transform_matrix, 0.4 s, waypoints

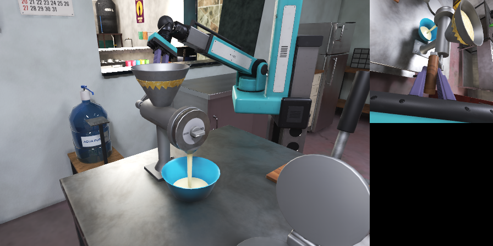R 476 559 289, -4 70 -71, 59 59 55, 25. Camera 242 1463 445, 14 -92 -36, -99 -14 -1
matrix: -0.807 0.590 -0.037 0.476 0.399 0.591 0.701 0.559 0.436 0.551 -0.712 0.289; gripper: 0.025

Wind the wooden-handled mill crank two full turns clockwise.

matrix: -0.808 0.587 -0.043 0.541 0.388 0.586 0.711 0.624 0.443 0.558 -0.702 0.348; gripper: 0.016
